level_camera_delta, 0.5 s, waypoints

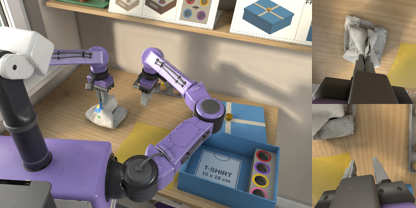R -33 749 935, -13 99 5, 37 0 93, 45. L -214 740 910, 0 100 0, 89 0 -45, 7. Base. Camera 841, 1 64 77, 100 -1 0

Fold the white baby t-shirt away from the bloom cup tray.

R500500500 L496498491500500500498 B500500500
